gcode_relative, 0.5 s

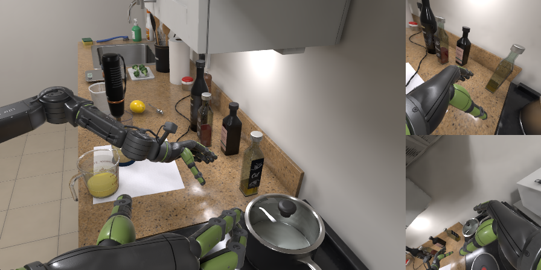R 492 -272 394, 48 81 -33, 86 -51 0, 96, tips 15 -12 123, 21 106 124, 4 106 125, -13 107 122, -28 104 102. L 694 150 90, 62 -44 -65, -59 -80 -3, 96, tips 15 10 124, 21 -103 125, 4 -103 126, -13 -104 122, -28 -102 103. Camera 436 -486 624, 30 80 -52, 94 -33 3

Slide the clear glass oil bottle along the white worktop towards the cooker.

T1 G91 G1 X-0.2 Y-0.3 Z0.0
T2 G91 G1 X27.6 Y-3.4 Z-16.6 A0.1 B2.6 C-0.9 S96.0
